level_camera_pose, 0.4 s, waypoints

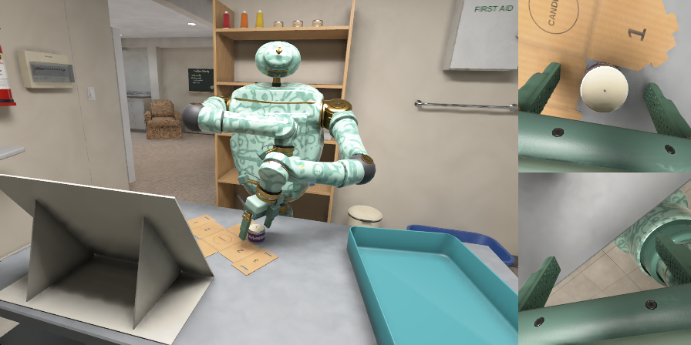R 83 334 891, -1 100 -1, -73 0 69, 109. L 2 404 746, -23 95 21, 69 0 73, 95. Base. Camera 441, 1 29 96, 100 -3 0
R521584473499600499427500569109 L501601437477595521569500573095 B500500500

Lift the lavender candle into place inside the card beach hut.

R521584472499600500427500568109 L500601437476595519562500578095
